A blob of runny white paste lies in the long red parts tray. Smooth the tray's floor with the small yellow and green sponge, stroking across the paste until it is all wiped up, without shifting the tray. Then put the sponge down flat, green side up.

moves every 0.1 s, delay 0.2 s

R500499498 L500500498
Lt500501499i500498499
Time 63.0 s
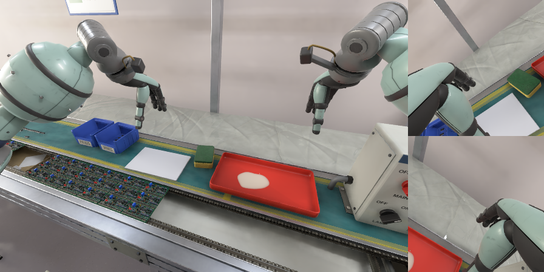C533 R572553353500600501535499594096t515488623i521606624m504606625r487607622e611538270 L467557367500600500465500406096t515512623i521394624m504394625r488393622e395553310

L499499499t500508497i500491496m500495498r500498499
Lt499515492i500485492m500486492r500491495
Lt501520487i500479486m500484489r500485490
Lt501517486i500482485m500485488r500483488
Lt499510490i500489489
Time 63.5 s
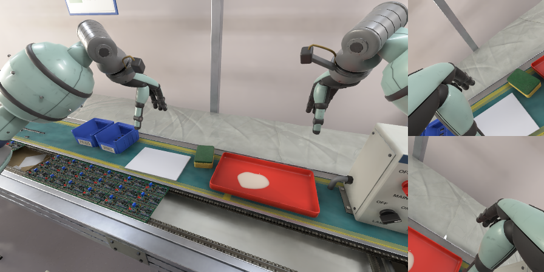C533 R572553353500600500535500594096t515488623i521606624m504606625r487607622e611538270 L467557367500600500465500406096t515522618i521386621m504385621r487388619e395553310

Lt499505495m500492494r500492494
Lt500501498m500495496r500494495
Li500501500m500499499r500498498
L504502500500499500500t500497504i500504504m500505505r500506505
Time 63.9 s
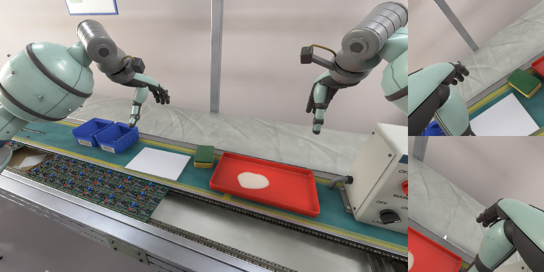C533 R572553353500600500535500594096t515488623i521606624m504606625r487607622e611538270 L466557367500600500465500406096t515536607i521371608m504372610r487373608e395553310

L511506502500498500500t500493507i500507507m500509508r500511508
L522513506500496500500t500490509i500510509m500511509r500512509
L531519510500495500500t500489508i500511508m500511508r500511508
L537523512500494500500t500491505m500506504r500504503
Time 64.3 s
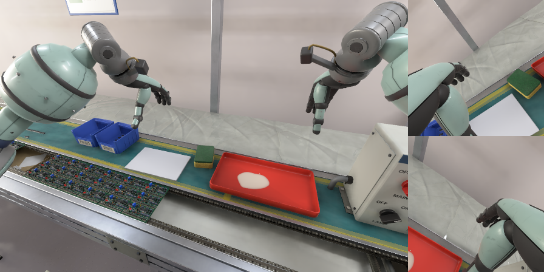C533 R572552353500600500535500594096t515488623i521606624m504606625r487607622e611538270 L470559368500600500467500406096t515532611i521376612m504377615r487378612e399554313

L540525512500493500500t500494503i500507504m500506503r500504503
L540527512501492500500t500495503r500502501
L539529512501492500500t500498502
L536529511501493500500t500492502i500510504m500506502
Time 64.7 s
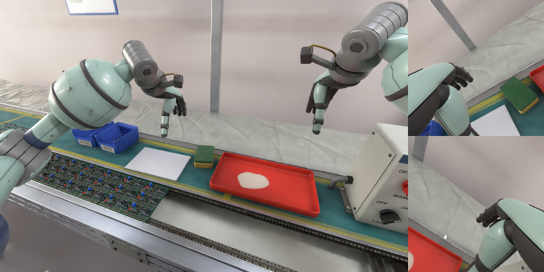C533 R572553353500600500535500594096t515488623i521606624m504606625r487607622e611538270 L486569374500600500476500403096t515521618i521386620m504386621r487386618e413559321

L533529510501495499500t500503498i500501501m500500501
L526526507500496499500t500500499i500499500m500499500
L518519504500497500500
L510511502t500499501i500498499
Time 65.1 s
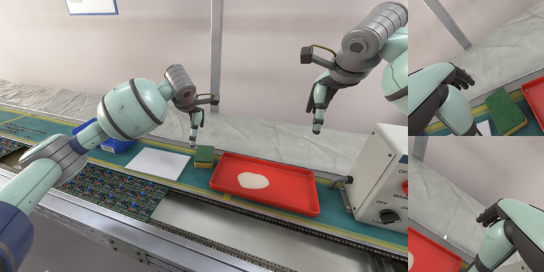C533 R572553353500600500535500594096t515488623i521606624m504606625r487607622e611538270 L501582379500600500485500401096t515518620i521391622m504390623r487387618e425565324

hold
hold
hold
hold
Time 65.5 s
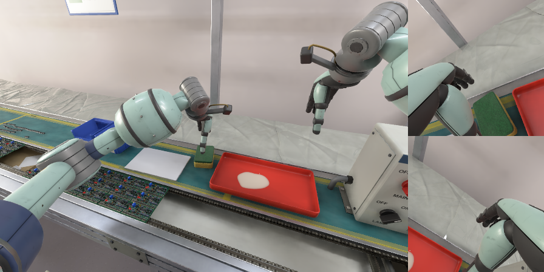C533 R572553353500600500535500594096t515488623i521606624m504606625r487607622e611538270 L504586380500600500487500401096t515518620i521388621m504388622r487387618e428567324

hold
hold
L499498498
hold
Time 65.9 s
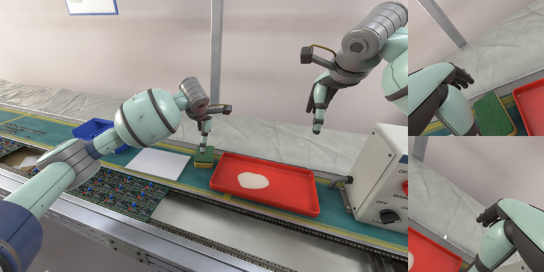C533 R572553353500600500535500594096t515488623i521606624m504606625r487607622e611538270 L504586380500600500487500401096t515518620i521388621m504388622r487387618e428567324

hold
L500499498
hold
L500501499
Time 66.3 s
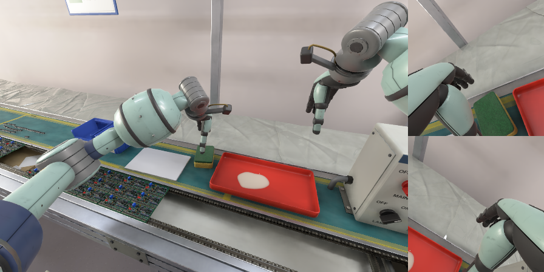C533 R572553353500600500535500594096t515488623i521606624m504606625r487607622e611538270 L504586380500600500487500401096t515518620i521388621m504388622r487387618e428566324

L500506501500499500500
L501513503i500501500
L501521504
L501525503t500499500r500502501e504509498
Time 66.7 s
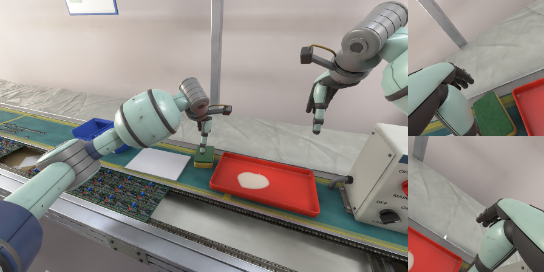C533 R572553353500600500535500594096t515488623i521606624m504606625r487607622e611538270 L504588380500600500488500401096t515518620i521388621m504388622r487387618e428568324

L500525501t500495501i500503501m500501500
L499522500t500498501i500500501m500502501r500501501
L499520499t500497502i500503502m500505502r500504502
L499514499i500503502m500504503r500504502
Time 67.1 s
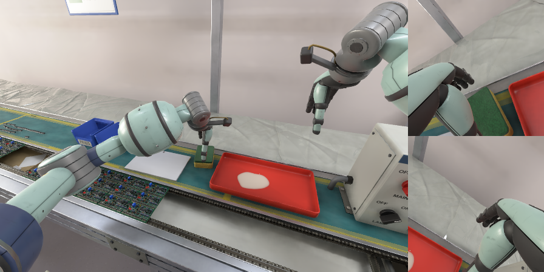C533 R572553353500600500535500594096t515488623i521606624m504606625r487607622e611538270 L505598382500600500488500401096t515515621i521391622m504388622r488389619e427572322

L500507498t500499500i500503501m500500501
Lt500494502i500505502m500501500
Lt500499501i500501501m500501501
Lt500499500i500501500m500502500r500503501
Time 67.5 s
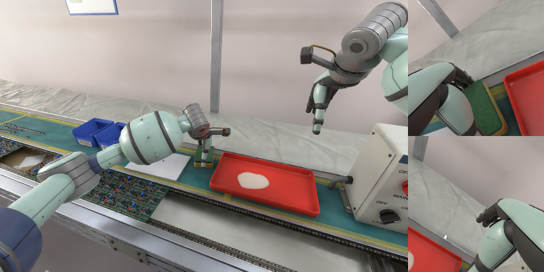C533 R572553353500600500535500594096t515488623i521606624m504606625r487607622e611538270 L505603382500600500488500401096t515513622i521393624m504391625r488393621e427574322

Lt500502500m500501501r500501500
Lt500498501i500503501m500504500r500504500
Lt500495501i500504500m500507500r500505500
Lt500491501i500503500m500505500r500506500
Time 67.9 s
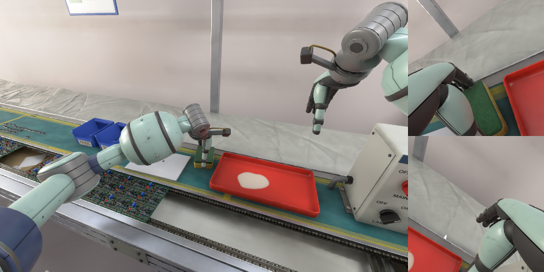C533 R572553353500600500535500594096t515488623i521606624m504606625r487607622e611538270 L505603382500600500488500401096t515512623i521397625m504393625r488395621e427574322

Lt500496501m500506500r500505500
Lt500495501
hold
Li501495499
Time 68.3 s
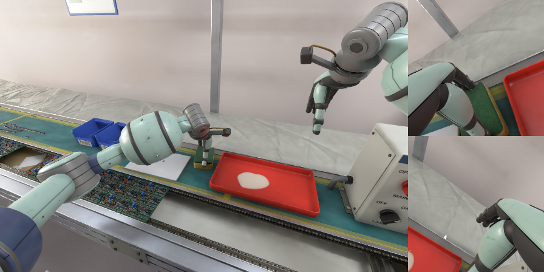C533 R572553353500600500535500594096t515488623i521606624m504606625r487607622e611538270 L505603382500600500488500401090t515507624i521403627m504401625r488401621e427574322

Lt500501500r500502500
Lt500495501i500499499m500504500r500504500
Lt500491502i500503501m500505501
hold
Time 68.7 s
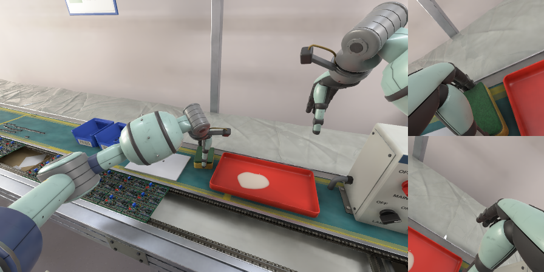C533 R572553353500600500535500594096t515488623i521606624m504606625r487607622e611538270 L505603382500600500488500401091t515507624i521399626m504402625r488402621e427574322

Lt500493501m500503500
hold
hold
hold
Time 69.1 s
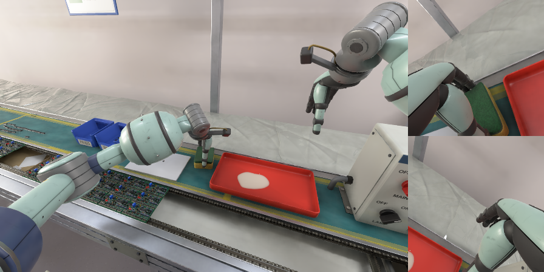C533 R572553353500600500535500594096t515488623i521606624m504606625r487607622e611538270 L505603382500600500488500401083t515501626i521402627m504404625r488405621e427574322

L499490499
L500479499
L504469495500501499500m500502500
L511467489500503500500
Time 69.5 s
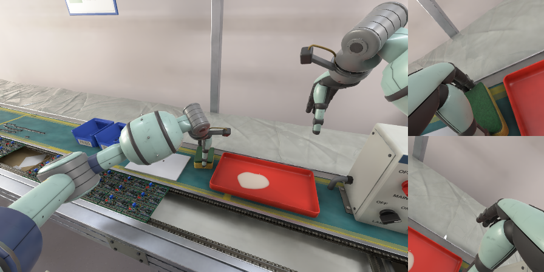C533 R572553353500600500535500594096t515488623i521606624m504606625r487607622e611538270 L505601382500600500488500401082t515501626i521402627m504405625r488405621e427572322

L522477478500507500500
L531490469500511500500e520499505
L536498465500513500500e521501504
L534500467500512500500
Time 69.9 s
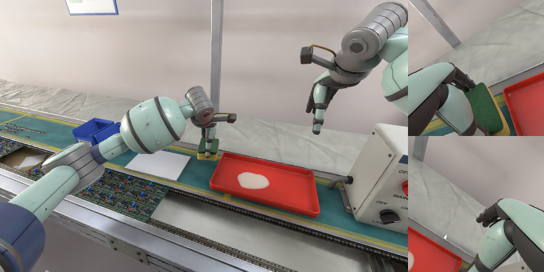C533 R572553353500600500535500594096t515488623i521606624m504606625r487607622e611538270 L512590376500600500481500402082t515501626i521402627m504405625r488405621e432569325

L526507474500509500500
L516515483500506500500
L507521491
L502523496
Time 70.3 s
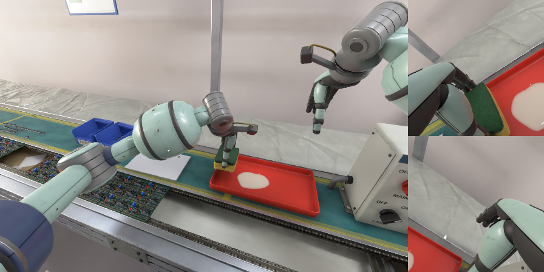C533 R572552353500600500535500594096t515488623i521606624m504606625r487607622e611538270 L524592364500600500466500406082t515501626i521402627m504405625r488405621e437571325

L500523498
L499519499
L499511499
hold
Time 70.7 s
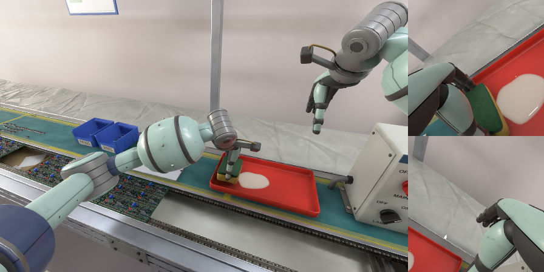C533 R572553353500600500535500594096t515488623i521606624m504606625r487607622e611538270 L526602362500600500464500407082t515501626i521402627m504405625r488405621e437576323

R499500499 Lr500502500
hold
L501501498
L507501496
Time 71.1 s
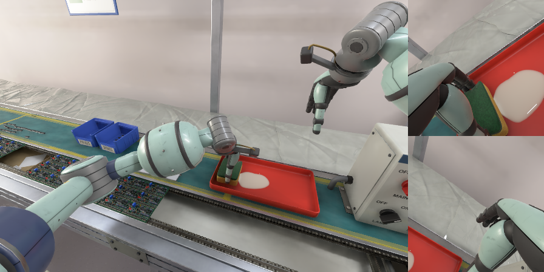C533 R572553353500600500535500594096t515488623i521606624m504606625r487607622e611538270 L526603363500600501465501407083t515501625i521402627m504405625r488405621e437576323

L514501493
L522501490
L526500488
L527500488
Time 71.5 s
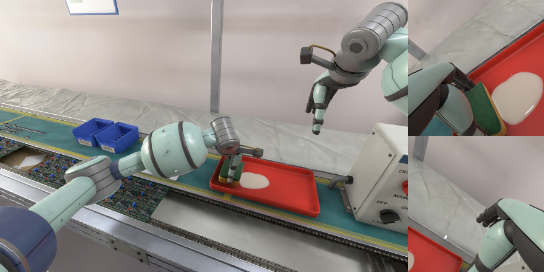C533 R572553353500600500535500594096t515488623i521606624m504606625r487607622e611538270 L529603361500600500465500406083t514501625i521402627m504405625r488405621e442577323

L527500488
L527501488e529498500
L528501487
L528500487
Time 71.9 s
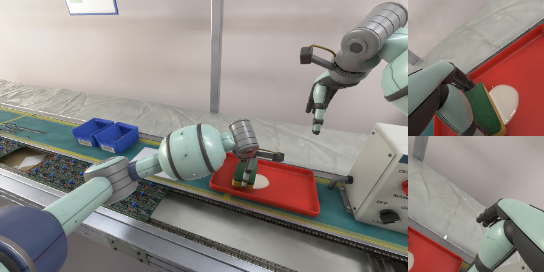C533 R572553353500600500535500594096t515488623i521606624m504606625r487607622e611538270 L540603357500600500465500406083t514501625i521402627m504405625r488405621e452577323

L527500487
L522500488
L516501490
L502501494
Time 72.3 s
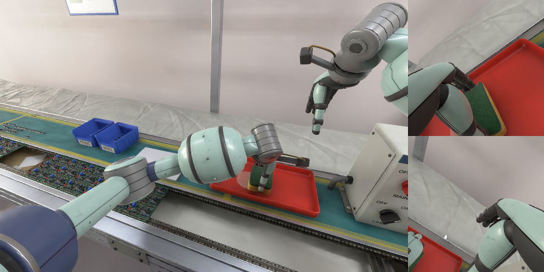C533 R572553353500600500535500594096t515488623i521606624m504606625r487607622e611538270 L551603352500600500465500406083t514501625i521402627m504405625r488405621e462577322

L488500499
L478500504
L473501507
L471501509
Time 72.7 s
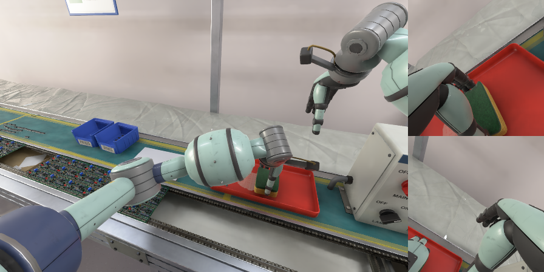C533 R572553353500600500535500594096t515488623i521606624m504606625r487607622e611538270 L551603351500600501464501407083t516501625i521402627m504405625r488405621e460577323

L471501509e475499502
L472501510
L471500510
L471500509
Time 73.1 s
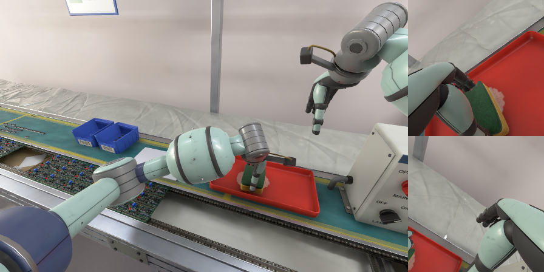C533 R572553353500600500535500594096t515488623i521606624m504606625r487607622e611538270 L540604355500600501464501407083t516501625i521402627m504405625r488406621e449577323

L472501509
L476501508
L480501506
L487500503
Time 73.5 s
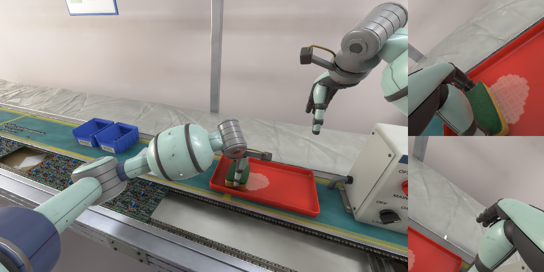C533 R572553353500600500535500594096t515488623i521606624m504606625r487607622e611538270 L529604359500600500464501407083t516501625i521402627m504405625r488406621e439577323

hold
hold
hold
L499491499
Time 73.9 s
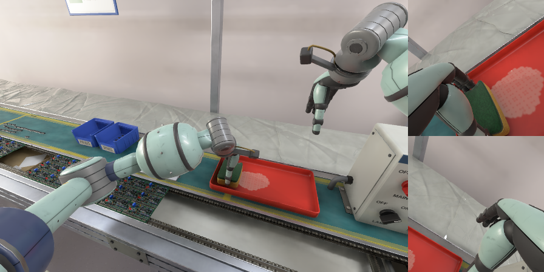C533 R572553353500600500535500594096t515488623i521606624m504606625r487607622e611538270 L525603361500600500464501407083t516501625i521402627m504405625r488406621e436577322

L498480500
L495468504500499499500
L490465510500497500500
L479475522500493500500e496484505
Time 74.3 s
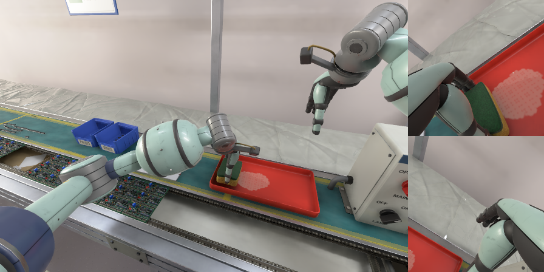C533 R572553353500600500535500594096t515488623i521606624m504606625r487607622e611538270 L525598361500600500465500406083t516501625i521402627m504405625r488406621e436574324

L469489533500489500500e490489502
L464497538500487500500t500495500e489494500
L466501536500488500500e493496500
L474507527501491500500m500502500
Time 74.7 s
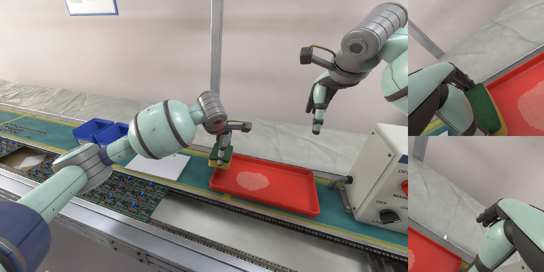C533 R572553353500600500535500594096t515488623i521606624m504606625r487607622e611538270 L515590372500600500476500403082t516501625i521402627m504405625r488406621e432569325

L483514517501494500500t499495501i500502500m500503500
L491521507r500502500
L496524502i500502500
L499524499m500503500
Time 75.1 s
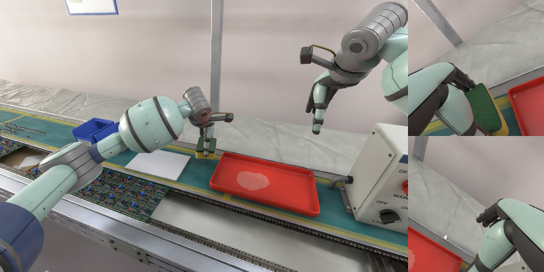C533 R572553353500600500535500594096t515488623i521606624m504606625r487607622e611538270 L505594383500600500488500401081t515500625i521403627m504405625r488406621e428570323

L500520498t500495500
L500511498
hold
Li500502500r500502501
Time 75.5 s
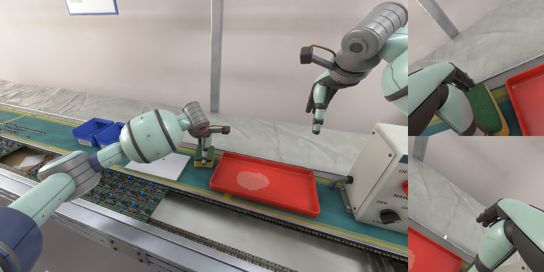C533 R572553353500600500535500594096t515488623i521606624m504606625r487607622e611538270 L505604383500600501488501401080t515500625i521403626m504406625r488406621e427574322

L500501499t500497500i500501500
Lt500498500
Lt500501500i500498500m500499501r500498500
Lt500507500i500494499m500492501r500492500
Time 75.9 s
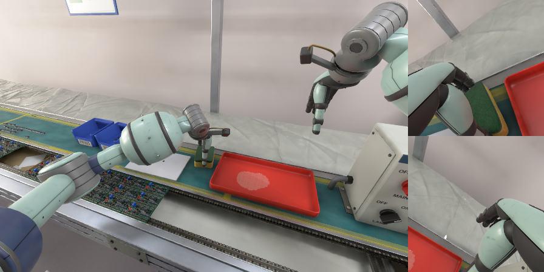C533 R572553353500600500535500594096t515488623i521606624m504606625r487607622e611538270 L505604384500600501488501401081t515500625i521403626m504406625r488407622e427574322

Lt500510498i500492498m500488500r500488500
Lt500509498i500494498m500489499r500491500
Lt500507498i500496498m500494499r500493499
Lt500503500
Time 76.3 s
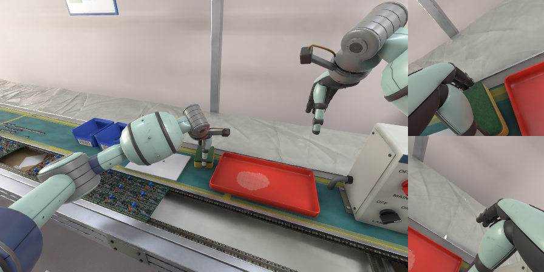C533 R572553353500600500535500594096t515488623i521606624m504606625r487607622e611538270 L505604383500600501488501401096t515509624i521395625m504397626r488397622e427574322

Lr500498500
L500498498t500500499i500494498m500499500r500498499
L500489498i500493496m500498499
L500478498t500498501i500495498m500501500r500501500
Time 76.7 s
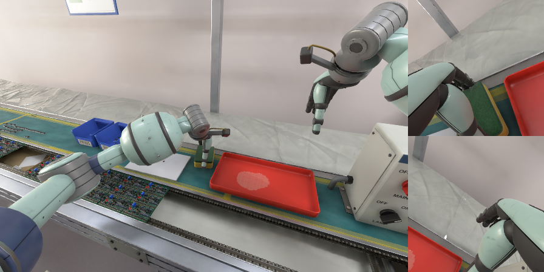C533 R572553353500600500535500594096t515488623i521606624m504606625r487607622e611538270 L505604383500600501488501401096t515514622i521396625m504393625r487392621e427574322

L499463497t500501500i500497498m500498499r500498499
L499454493t500504498i500496497m500496498r500496498
L498450487e508477509
L498454482i500496497
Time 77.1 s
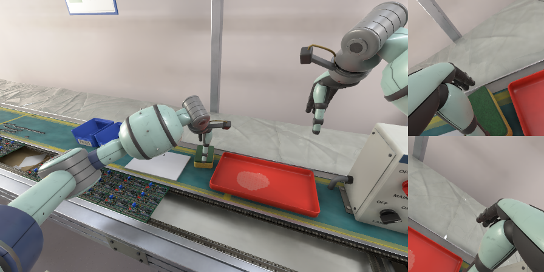C533 R572553353500600500535500594096t515488623i521606624m504606625r487607622e611538270 L505593383500600501488501401096t515514622i521393624m504392624r487391620e428569324

L498463484
L499475488
L499487493
hold
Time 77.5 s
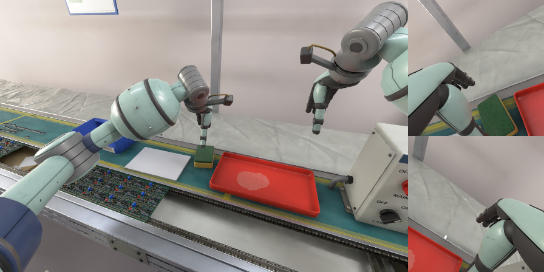C533 R572553353500600500535500594096t515488623i521606624m504606625r487607622e611538270 L504576377500600501488501401096t515517621i521392623m504388622r487387619e428561326

hold
hold
hold
hold
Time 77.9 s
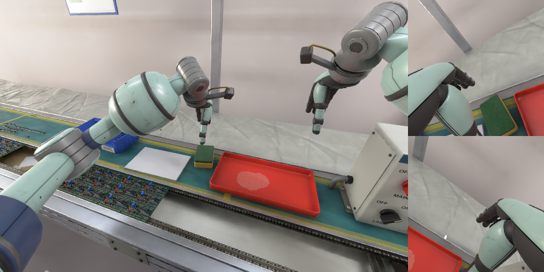C533 R572553353500600500535500594096t515488623i521606624m504606625r487607622e611538270 L504574376500600501488501401096t515518620i521392623m504388622r487387619e428561326

hold
hold
hold
hold
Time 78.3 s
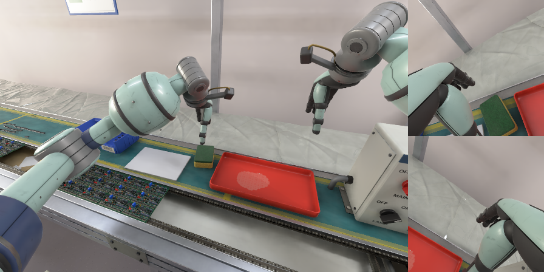C533 R572553353500600500535500594096t515488623i521606624m504606625r487607622e611538270 L504574376500600501488501401096t515518620i521392623m504388622r487387619e428561326

hold
hold
hold
hold
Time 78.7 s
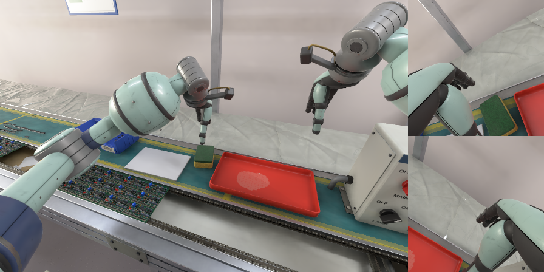C533 R572553353500600500535500594096t515488623i521606624m504606625r487607622e611538270 L504574376500600501488501401096t515518620i521392623m504388622r487387619e428561326

hold
hold
hold
hold
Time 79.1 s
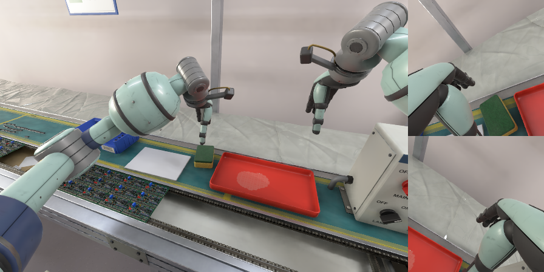C533 R572553353500600500535500594096t515488623i521606624m504606625r487607622e611538270 L504574376500600501488501401096t515518620i521392623m504388622r487387619e428561326

hold
hold
hold
hold
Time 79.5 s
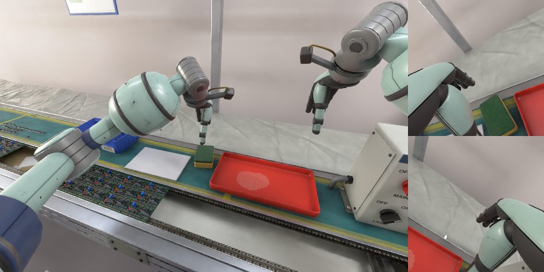C533 R572553353500600500535500594096t515488623i521606624m504606625r487607622e611538270 L504574376500600501488501401096t515518620i521392623m504388622r487387619e428561326

done
